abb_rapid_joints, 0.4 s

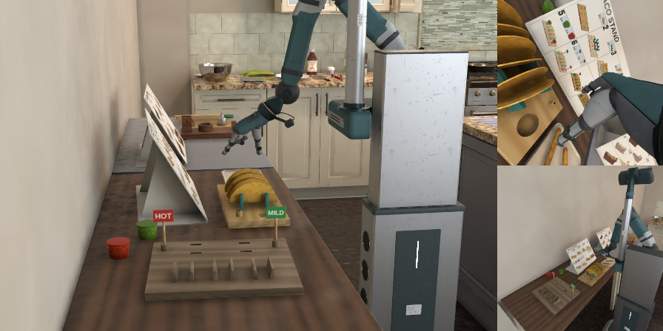R joints -79 34 133 -33 -29, 159 467 142, 33 14 -93, -20 98 8, 69, tips 16 -11 124, 15 104 124, 6 43 75. Torso joints 807. Base. Camera -1795 694 597, 96 -12 -25, -13 -99 -1
MoveAbsJ [-78.6,34.1,133.2,-33.1,-29.2], vmax, fine, tool0;
g_MoveTo 69.3;
Set_thumb [15.5,-10.7,123.5];
Set_index [15.4,104.1,124.3];
Set_middle [6.2,43.2,74.5];
Set_torso [807.0];
Set_base [0.0,0.0,0.0];

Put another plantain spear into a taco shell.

MoveAbsJ [-73.9,41.7,132.3,-43.0,-41.0], vmax, fine, tool0;
Set_thumb [15.6,-10.7,123.6];
Set_index [15.4,104.2,124.5];
Set_middle [6.2,43.2,73.8];
